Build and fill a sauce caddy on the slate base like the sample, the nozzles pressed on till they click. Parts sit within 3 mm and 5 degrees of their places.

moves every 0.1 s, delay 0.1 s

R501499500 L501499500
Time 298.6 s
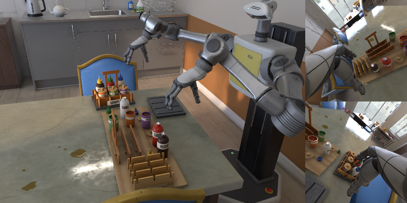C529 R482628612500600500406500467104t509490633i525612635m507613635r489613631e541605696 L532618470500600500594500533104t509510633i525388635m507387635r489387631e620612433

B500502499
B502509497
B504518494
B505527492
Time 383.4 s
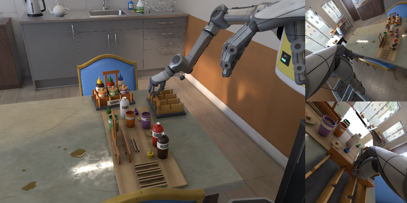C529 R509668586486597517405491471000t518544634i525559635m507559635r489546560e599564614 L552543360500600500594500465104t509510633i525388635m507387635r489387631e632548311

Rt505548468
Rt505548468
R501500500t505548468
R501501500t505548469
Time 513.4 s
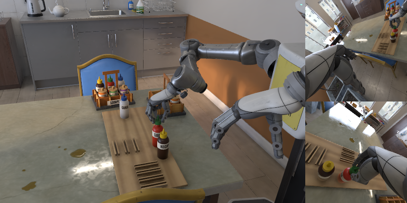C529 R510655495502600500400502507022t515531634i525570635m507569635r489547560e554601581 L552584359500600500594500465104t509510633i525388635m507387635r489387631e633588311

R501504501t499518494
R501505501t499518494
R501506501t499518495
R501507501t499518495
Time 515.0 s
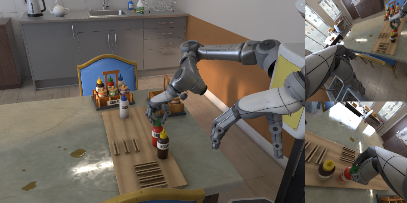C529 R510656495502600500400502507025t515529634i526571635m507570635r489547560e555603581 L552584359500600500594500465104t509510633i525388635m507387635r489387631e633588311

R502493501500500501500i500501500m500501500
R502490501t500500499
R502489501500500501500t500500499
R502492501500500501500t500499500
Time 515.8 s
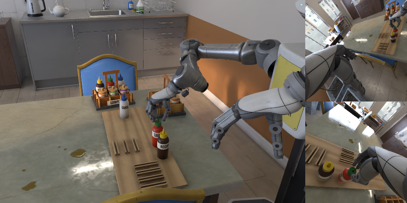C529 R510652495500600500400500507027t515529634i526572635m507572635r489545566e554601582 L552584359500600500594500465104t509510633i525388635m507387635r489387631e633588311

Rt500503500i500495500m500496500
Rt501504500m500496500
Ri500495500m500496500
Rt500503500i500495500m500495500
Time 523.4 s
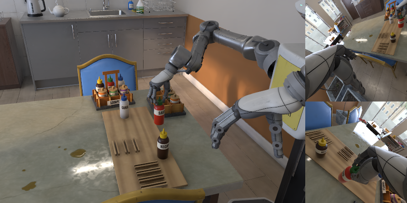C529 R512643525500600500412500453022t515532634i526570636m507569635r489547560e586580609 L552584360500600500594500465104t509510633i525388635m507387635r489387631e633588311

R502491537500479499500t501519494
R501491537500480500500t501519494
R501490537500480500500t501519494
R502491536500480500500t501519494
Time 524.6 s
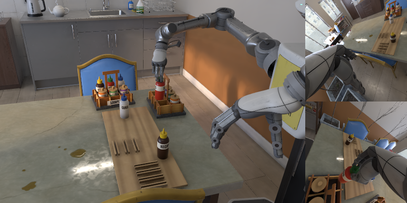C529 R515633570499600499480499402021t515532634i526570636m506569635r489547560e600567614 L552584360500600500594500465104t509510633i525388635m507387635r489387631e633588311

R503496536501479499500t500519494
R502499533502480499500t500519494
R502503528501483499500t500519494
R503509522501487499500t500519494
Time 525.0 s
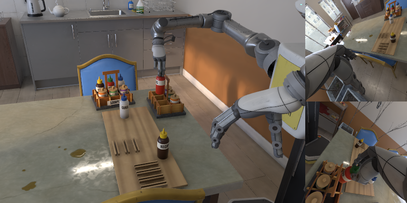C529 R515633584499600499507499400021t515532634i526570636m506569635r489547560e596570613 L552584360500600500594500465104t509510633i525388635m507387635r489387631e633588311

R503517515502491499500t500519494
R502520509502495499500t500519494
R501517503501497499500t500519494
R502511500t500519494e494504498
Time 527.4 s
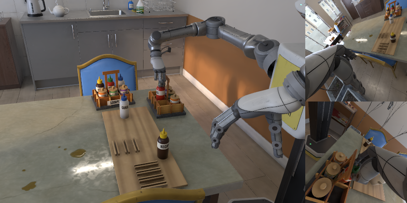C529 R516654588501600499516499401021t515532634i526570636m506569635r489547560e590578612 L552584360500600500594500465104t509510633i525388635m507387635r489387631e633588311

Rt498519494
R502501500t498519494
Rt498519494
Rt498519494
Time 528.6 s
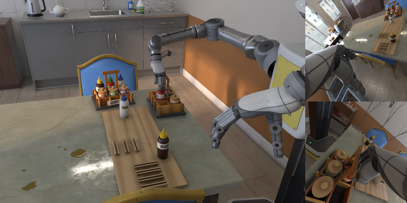C529 R516657588501600499516499401021t515531634i526569636m506568635r489547560e590580611 L552584360500600500594500465104t509510633i525388635m507387635r489387631e633588311

R501499500t499505499i499498499m500498499
Rt500499500i499501500m500501500
R501498500
R501496500i500501500m500501500
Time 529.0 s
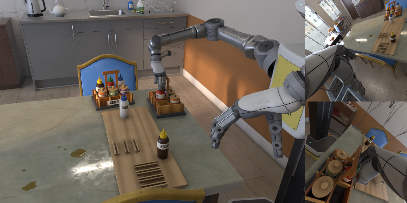C529 R516657588501600499516499401025t515529634i526571636m506570635r489547560e590580611 L552584360500600500594500465104t509510633i525388635m507387635r489387631e633588311

R501491499t500500499i500501500m500501500
R501485499t500498500i500503500m500503500
R500476499t499496500i500504500m500504500
R498470497500502500500i500504500m500504500r500499501
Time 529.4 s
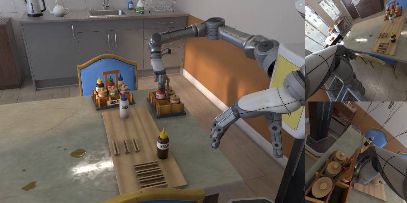C529 R516649588501600499516499401031t515527634i526574636m506574635r489547560e591578612 L552584360500600500594500465104t509510633i525388635m507387635r489387631e633588311

R492474493500506500500t500499500m500503500r500498505
R486481487500510500500r500497507
R484491477500513500500r500498507e493496496
R485496467500516500500r500499506e495496497
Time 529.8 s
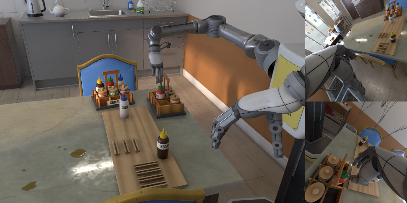C529 R509643581501600500500500400033t515526634i526576636m506576636r489544568e590575611 L552584360500600500594500465104t509510633i525388635m507387635r489387631e633588311

R490498455500518500500t500499501m501500500e500496499
R495499447500519501500e502495500
R500499442500518501500r500500501e500494499
R504499441499516501500e498494498
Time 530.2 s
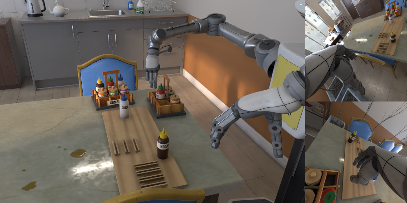C529 R506643559501600500474501403035t514525635i526576636m507576635r489543571e590573611 L552584360500600500594500465104t509510633i525388635m507387635r489387631e633588311

R507499442499515501500
R509500442500514501500
R511500442500513501500
R512500442499513501500
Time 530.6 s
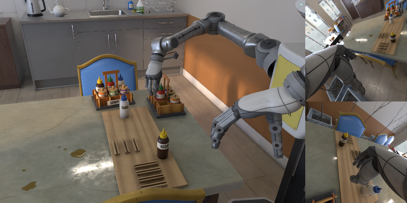C529 R508643538501600501458501409035t514525635i526576636m507576635r489543571e587571609 L552584360500600500594500465104t509510633i525388635m507387635r489387631e633588311

R512499442499513501500
R512499442499513501500
R512499442499513501500
R512500442499512501500e468516478
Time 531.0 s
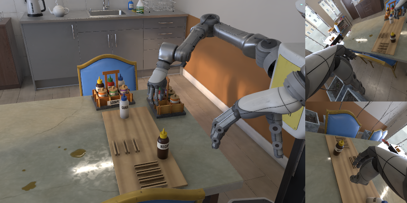C529 R512642511501600500439501420034t514525635i526576636m507576635r489543571e577575604 L552584360500600500594500465104t509510633i525388635m507387635r489387631e633588311

R512500442499513501500e464520472
R511500442500513500500
R510499445499513500500
R508500449499513501500
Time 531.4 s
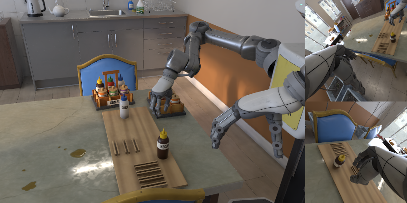C529 R515643490501600500427501431034t514525635i526576636m507576635r489543571e562584591 L552584360500600500594500465104t509510633i525388635m507387635r489387631e633588311

R506503459500511501500
R504506469500508500500
R503509482500505500500
R502510491
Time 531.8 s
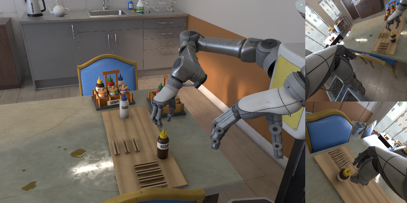C529 R516646475500600501419501441034t514525635i526576636m507576635r489543571e551591579 L552584359500600500594500465104t509510633i525388635m507387635r489387631e633588311

R501506498499501501500
R501502500
hold
hold
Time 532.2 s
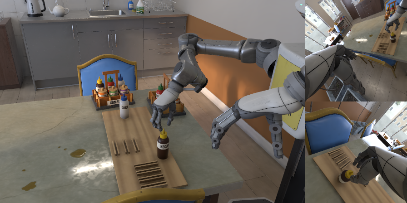C529 R516647474500600500419500442034t514525635i526576636m507576635r489543571e551593578 L552584360500600500594500465104t509510633i525388635m507387635r489387631e633588311

hold
hold
R501499503
R501500504
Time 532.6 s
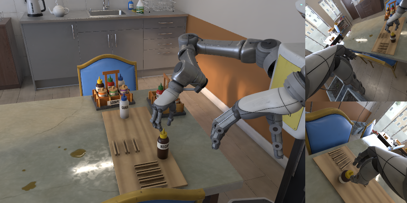C529 R516647475500600500419500442034t514525635i526576636m507576635r489543571e551593578 L552584359500600500594500465104t509510633i525388635m507387635r489387631e633588311

hold
hold
hold
R500509500t500501500i500499500
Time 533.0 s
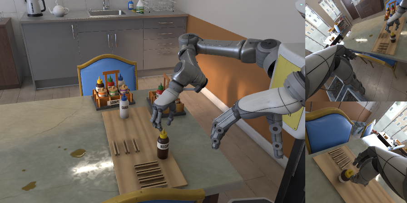C529 R515647475500600500419500442034t514525635i526576636m507576635r489543571e551593579 L552584359500600500594500465104t509510633i525388635m507387635r489387631e633588311

R501519500
R501522501e500513497
R501518501500500500500
R501513501
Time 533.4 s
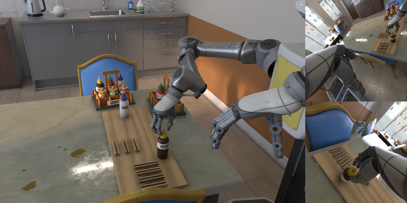C529 R515656475500600500419500442033t515526635i526575636m507576635r489543571e551598578 L552584359500600500594500465104t509510633i525388635m507387635r489387631e633588311

R501510501
R501505501
hold
hold
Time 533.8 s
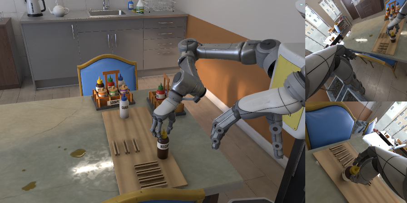C529 R516658475500600500419500442033t515526635i526575636m507576635r489543571e552600578 L552584359500600500594500465104t509510633i525388635m507387635r489387631e633588311

Rt501503500i500497500m500498500
Rt501506500i500494500m500495500
Rt501506500i500494500m500495500
Rt501505500i500494500m500494500
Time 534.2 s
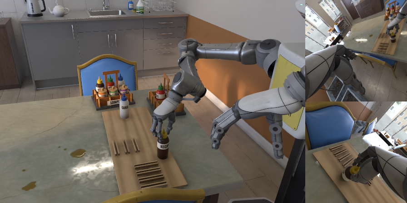C529 R516658475500600500419500442025t515530635i526571636m507572636r489543571e552600578 L552584359500600500594500465104t509510633i525388635m507387635r489387631e633588311

Rt500502499i499498499m500499499
Rt501509497i499495498m499496498r500500499
Rt502517495i498492497m499494497r500500497
Rt502522493i498489497m499491497
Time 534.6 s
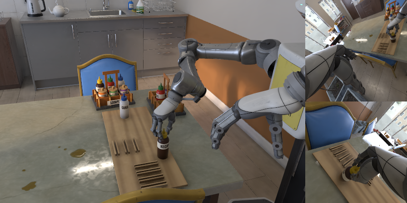C529 R516658475500600500419500442023t515532634i526570635m506570635r489543570e552600578 L552584359500600500594500465104t509510633i525388635m507387635r489387631e633588311

R501497501t502521494r500500497
R501492501t502520494r500500497
R501485503500499500500t501519494i499488497r500500497
R501482509500496500500t501519494r500500497
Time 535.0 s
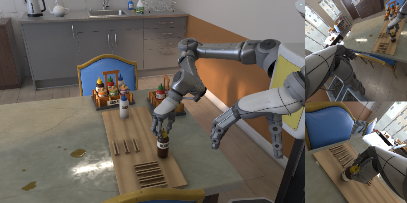C529 R516654476500600500419500441021t516533634i526570636m506570635r489544565e552598578 L552584359500600500594500465104t509510633i525388635m507387635r489387631e633588311

R501482516500493500500t501519494r500501497
R501486525500490500500t501519494r500501497
R501489532500487500500t501519494r500501497
R501490539500484499500t501519494r500501498
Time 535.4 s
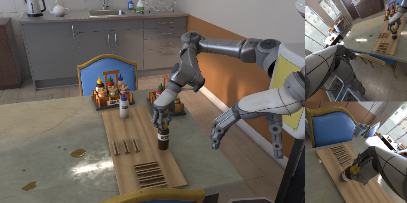C529 R516650486500600501430500429021t516533634i526570636m506570635r489545562e558590588 L552584360500600500594500465104t509510633i525388635m507387635r489387631e633588311

R501489544500482499500t501519494
R501489546500481500500t501519494r500502499
R501490547500480500500t500519494
R501490547500480499500t500519494
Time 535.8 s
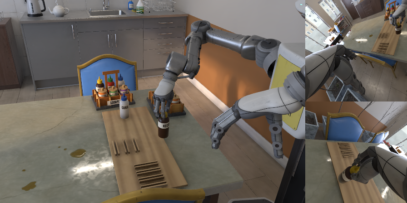C529 R517646505500600501453500412021t516533634i526570636m506570635r489547560e572577600 L552584360500600500594500465104t509510633i525388635m507387635r489387631e633588311

R501489546500481499500t500519494
R501489546500481499500t500519494
R501489546500481499500t500519494
R501490546500480499500t500519494e515492508
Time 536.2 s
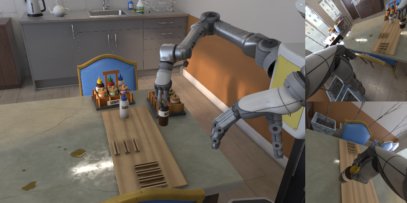C529 R518642522500600500475500403021t516533634i526570636m506570635r489547560e582570606 L552584360500600500594500465104t509510633i525388635m507387635r489387631e633588311

R502489546501480499500t500519494
R502489545501480499500t500519494
R502489545501480499500t500519494
R502490545500480499500t500519494
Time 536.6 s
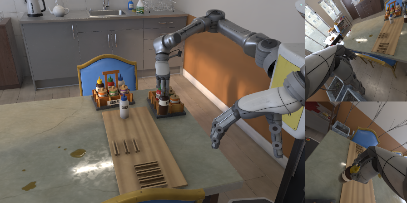C529 R519638543499600500506500400021t516533634i526570636m506570635r489547560e588568609 L552584360500600500594500465104t509510633i525388635m507387635r489387631e633588311

R501490546501480499500t500519494
R501491546501480499500t500519494
R502493545501480499500t500519494e495502498
R502497542501482499500t499519494e494501497
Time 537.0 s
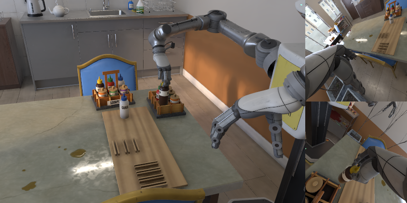C529 R520635562499600499534500406021t516533634i526570636m506570635r489547560e589569610 L552584360500600500594500465104t509510633i525388635m507387635r489387631e633588311

R502501537501484499500t499519494e491502496
R501507528501487499500t499519494
R501513519502491499500t499519494m501491496
R502515510502495499500t499519494
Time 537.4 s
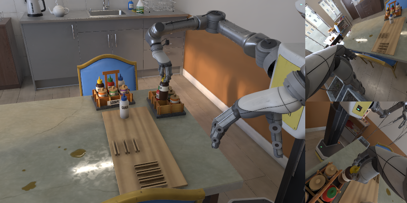C529 R520638572499600500548500412021t516533634i526570636m507570635r489547560e587570609 L552584360500600500594500465104t509510633i525388635m507387635r489387631e633588311

R502513504t499519494
R501507501t499519494m499492497
Rt499519494
Rt499519494
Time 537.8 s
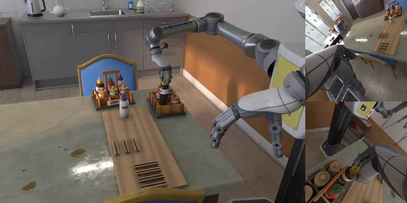C529 R520642573500600500549500413021t516533634i527570636m507570635r489547560e586572609 L552584360500600500594500465104t509510633i525388635m507387635r489387631e633588311

Rt499519494i497488496
Rt499519494
Rt499519494
Rt499519494
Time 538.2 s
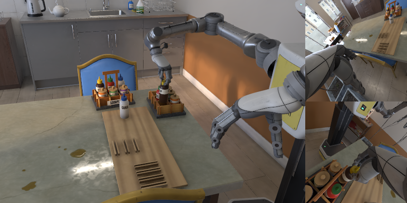C529 R520642573500600501549500413021t516532634i526570636m507570635r489547560e586572609 L552584360500600500594500465104t509510633i525388635m507387635r489387631e633588311

R502498499t499519494
Rt499519494
Rt499519494
Rt498519494
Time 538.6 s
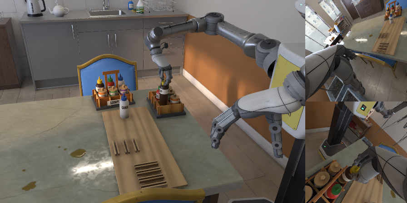C529 R520641573500600501549501413021t516532634i526570636m507570635r489547560e587572609 L552584360500600500594500465104t509510633i525388635m507387635r489387631e633588311

Rt498519494
R501499499500499500500t498519494
R500500499500497499500t498519494
R500500500500496499500t498519494
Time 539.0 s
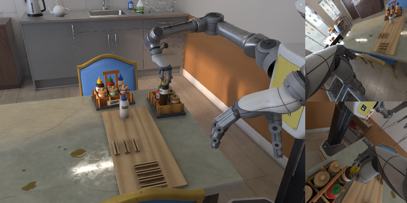C529 R520642573501600501551500414021t516532634i526570636m507570635r489547560e586572608 L552584360500600500594500465104t509510633i525388635m507387635r489387631e633588311

R500500500500497499500t498519494
R501502500500498499500t498519494
R501505500t498519494
R501509500t498519494
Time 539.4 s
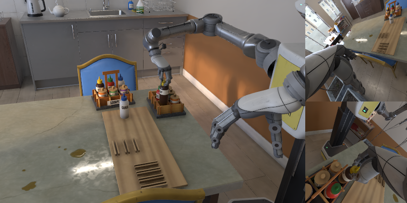C529 R520643573502600500554499416021t516532634i526570636m507570635r489547560e584573608 L552584360500600500594500465104t509510633i525388635m507387635r489387631e633588311

R501512500t498519494
R501515500t497519494
R501517500t497519494
R501518499t497519494
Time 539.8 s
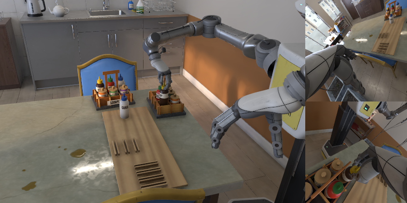C529 R520651573502600500554499416021t516532634i526570636m507570635r489547560e583576608 L552584360500600500594500465104t509510633i525388635m507387635r489387631e633588311

R501515499t497519494
R501510500t497519494
Rt497519494
Rt497519494
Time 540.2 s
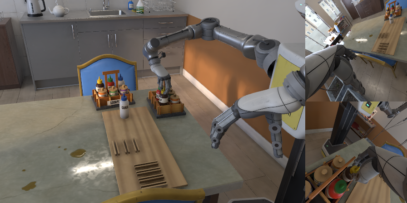C529 R520655573502600501554499416021t516532634i526570636m507570635r489547560e582579607 L552584360500600500594500465104t509510633i525388635m507387635r489387631e633588311

Rt497519494
Rt497519494
Rt497519494
Rt496519494
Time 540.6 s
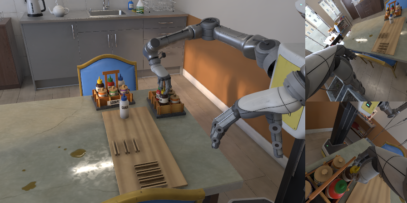C529 R520655573502600501554499416021t516532634i526570636m507570635r489547560e582578607 L552584360500600500594500465104t509510633i525388635m507387635r489387631e633588311

R501501500t496519494
R502504500t496519494
R502504499t496519494
R501501499t496519494
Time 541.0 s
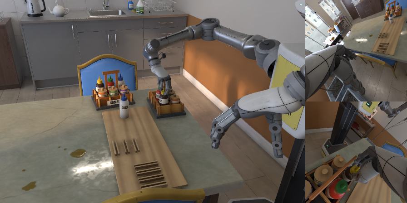C529 R520657573502600501554499416021t516532634i526570636m507570635r489547560e582579607 L552584360500600500594500465104t509510633i525388635m507387635r489387631e633588311

Rt496519494
Rt496519494
Rt496518494i499489496
R501500500t498509498i499495499m500496499
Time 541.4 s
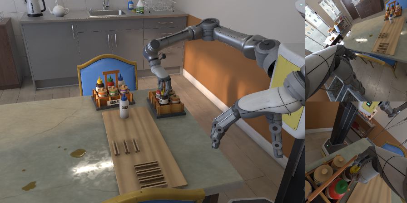C529 R520657573502600501554499416021t516532634i526569636m507570635r489547560e582579607 L552584360500600500594500465104t509510633i525388635m507387635r489387631e633588311

R501499500t500501500i499500500m500501500
R501498500t500499500i499501500
R501497500i500501500m500501500
R501493500m500501500
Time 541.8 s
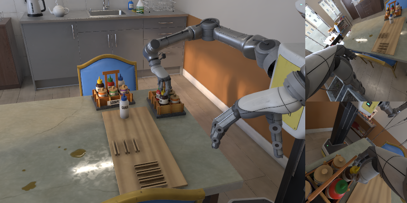C529 R520656573502600501554499416025t515530635i525571636m507572635r489547560e582579607 L552584360500600500594500465104t509510633i525388635m507387635r489387631e633588311

R501488500t500499500i500501500m500502500
R501479499t499495500i500506500m500505500r500499501e501489499
R500471499500501500500r500498505
R497471498500504501500i500503500m500502500r500499506
